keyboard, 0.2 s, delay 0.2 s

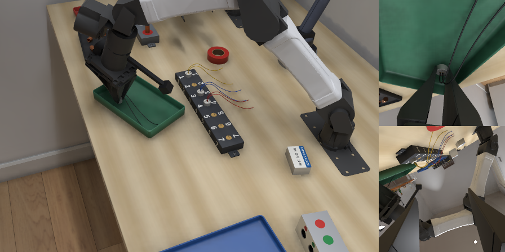R 45 550 988, 25 28 -93, 94 -30 16, 75. L -138 646 746, -31 93 18, -53 -1 -85, 16. Camera 1450, 3 70 71, 100 -4 0

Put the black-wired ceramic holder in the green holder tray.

L> a1 x5
